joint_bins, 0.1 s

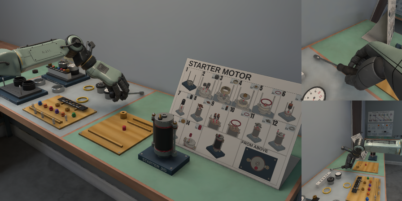R joints -58 16 75 -34 -66 90, 488 470 61, 11 33 -94, 95 -31 0, 23, tips 21 45 148, 28 88 150, 5 88 150, -16 64 145. Torso joints 829. Base. Camera 764 -689 580, -10 90 -42, 99 11 -1

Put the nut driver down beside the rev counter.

128 128 125 127 131 130 18 128 128 128 128 128 128 128 128 128 128 128 128 128 128 128 128
